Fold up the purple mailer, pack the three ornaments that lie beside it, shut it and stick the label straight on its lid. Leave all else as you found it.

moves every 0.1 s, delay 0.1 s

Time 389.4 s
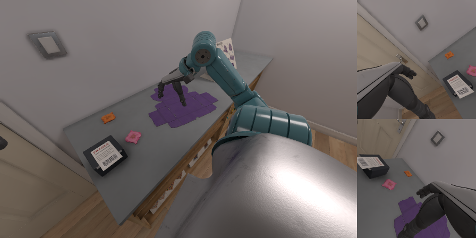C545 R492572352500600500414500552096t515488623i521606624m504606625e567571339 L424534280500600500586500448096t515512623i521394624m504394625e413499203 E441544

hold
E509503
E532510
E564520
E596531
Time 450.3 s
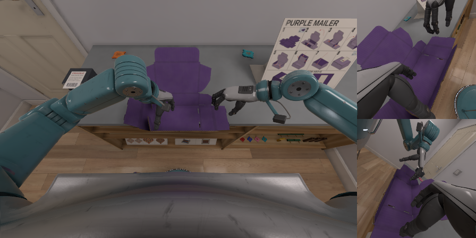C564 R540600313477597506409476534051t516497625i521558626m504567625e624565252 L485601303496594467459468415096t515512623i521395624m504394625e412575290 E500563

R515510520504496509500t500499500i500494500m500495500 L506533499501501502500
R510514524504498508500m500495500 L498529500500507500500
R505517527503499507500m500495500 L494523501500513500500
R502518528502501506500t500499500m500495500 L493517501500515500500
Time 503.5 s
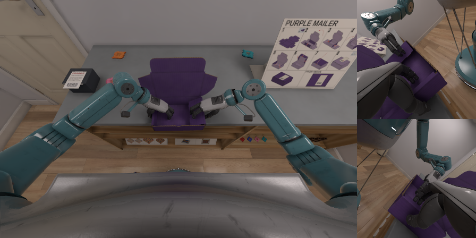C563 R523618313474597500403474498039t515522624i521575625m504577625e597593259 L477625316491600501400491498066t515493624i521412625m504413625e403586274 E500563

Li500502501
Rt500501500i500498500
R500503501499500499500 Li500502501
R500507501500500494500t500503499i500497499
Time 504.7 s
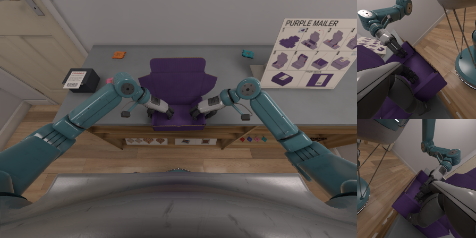C563 R524620313486599500401486498031t515526624i521571625m504573625e596592262 L477625316492600501400492498065t515493624i521413626m504413625e403586274 E500563

R501506500500500492500t500504499i499496500m500498500 Li500503500m500495501
R501505500500500493500t500505499i499495500m500498500
Rm500498500
Rt500505499i500495499m500497500
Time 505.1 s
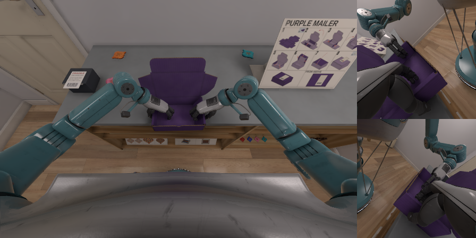C563 R525622313494600501400494498026t515529623i521569625m504571625e596592264 L477625316492600501400492498065t515493624i521413626m504413626e403586274 E500563

Rt501506499i500494499
Rt501507498i500493498m500497499
Rt501509498i500493498m500497499 Li500504500
R500501501499500501500t501510497i500493498 Lm500494501
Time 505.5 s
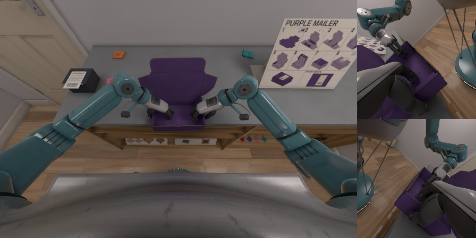C563 R525622313494600501400494498021t515531623i521566625m504568624e596592264 L477625316492600501400492498065t515493624i521413626m504414625e403586274 E500563

R501501501i500493499m500498500
R501502501500500502500t501511497i500492498m500497500
R501502501500500502500t501511497i500490498 Lm500494501
R501502501500500502500t501513497i499489497m500496499
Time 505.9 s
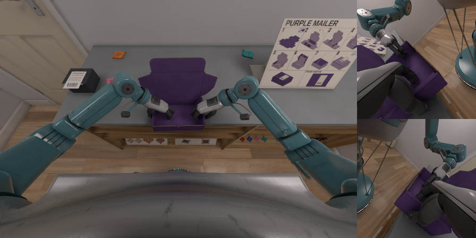C563 R525622313493600500400493498019t515532623i521566625m504567624e596592263 L477625316491600501400492498065t515493624i521413625m504413625e403586274 E500563

R502502501500500503500t501514496i499488497m500495499
R502502501500500504500t501515495i499487496m500495498 Lm500494501
R502502501500500506500t501516495i500486496m500494498
R502502501500500507500t502517495
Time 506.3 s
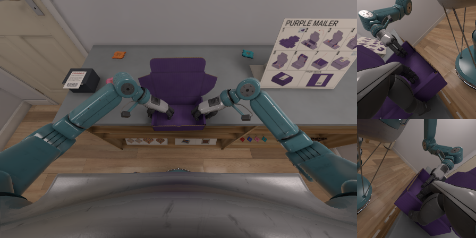C563 R526622313488599500401488498018t515533623i521565625m504566625e597592262 L477625316491600501400492498065t515493624i521413625m504413625e403586274 E500563

R502501501499500507500t502518494i500485495m500493498
hold
R500501501500500502500t502518493i499483494m500492497 Lm500493501
Li499505501
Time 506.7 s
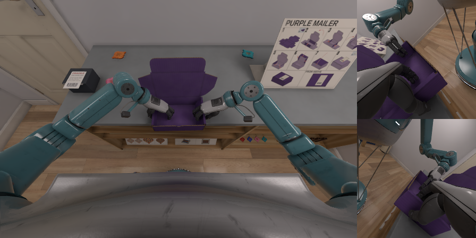C563 R526622313480598500402480498016t515535623i522566625m504566625e598593259 L477625316492600501400492498065t515493624i521413625m504413625e403586274 E500563

Rt502520492i498481493m500491496
hold
Rt502521492i499480493
Rt503522491m500491496 Li500505500
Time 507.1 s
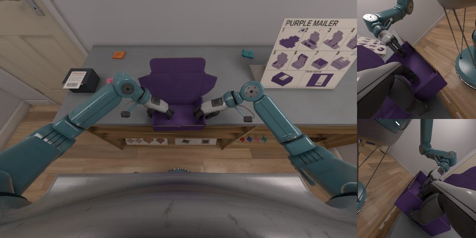C563 R526622313479598500402479498016t515535623i520565625m504566625e598593259 L477625316492600501400492498066t515493624i521413626m504412625e403586274 E500563

R500501501500500501500 Lm500495501
R500501501500500503500t503523490i499480492
R500500501500500505500
R500500501499500506500
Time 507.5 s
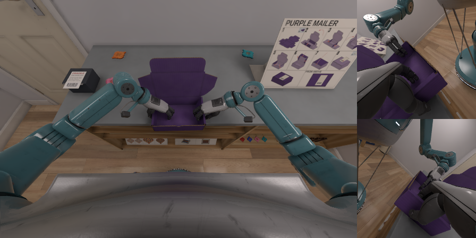C563 R526622313478598500402478498012t515536622i521562625m504563624e598593258 L477625316492600501400492498065t515493624i521413626m504412625e403586274 E500563

R500499501499500506500t502521491i499485494m501495498 Li500504500
R499498501500499506500t502521491i499487495m501496500
R499498501500499506500
R499498501500500507500t502522491i500485494
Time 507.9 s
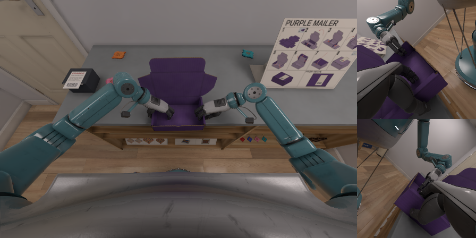C563 R527622313471596500404471498005t515539622i521558623m505559622e598593256 L477625316492600501400492498065t515493624i521414625m504413625e403586274 E500563

R499498501500500506500t503523491i500484494m500495498
hold
R498498500500500501500 Li500503500
Lm499495501
